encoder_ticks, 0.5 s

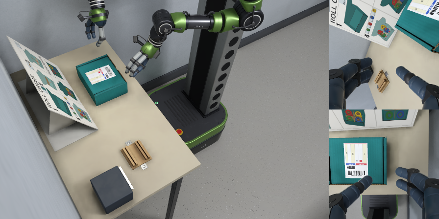R joints -7 2 103 39 -87 92, 523 -97 190, 26 2 -97, 6 -100 0, 39, tips 0 -29 146, 12 28 147, -12 28 147. L joints -20 -18 115 -2 -79 40, 477 148 186, 81 17 -56, -49 -32 -81, 40, tips 0 29 145, 12 -28 147, -12 -28 147. Torso joints 829. Base. Camera 879 905 1152, -35 -46 -82, -84 54 6
1965,2070,3215,2492,1056,3098,39,0,-29,146,12,28,147,-12,28,147,1825,1844,3360,2027,1146,2504,40,0,29,145,12,-28,147,-12,-28,147,829,0,0,2048

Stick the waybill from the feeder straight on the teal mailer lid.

done
